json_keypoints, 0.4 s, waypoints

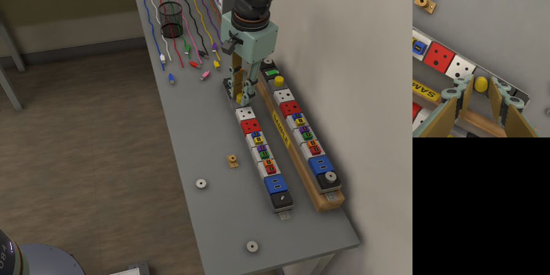R 825 246 67, 0 0 -100, -39 92 0, 31. Base. Camera 532 -459 817, 16 60 -78, 97 -25 1
{"arm": {"points": [825.0, 245.9, 187.1, 835.2, 222.9, 67.0, 815.5, 269.6, 67.1]}, "base": [0.0, 0.0, 0.000]}

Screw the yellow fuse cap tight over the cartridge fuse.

{"arm": {"points": [824.9, 246.0, 187.6, 847.6, 233.1, 67.8, 803.5, 258.1, 67.4]}, "base": [0.5, 0.0, 0.000]}
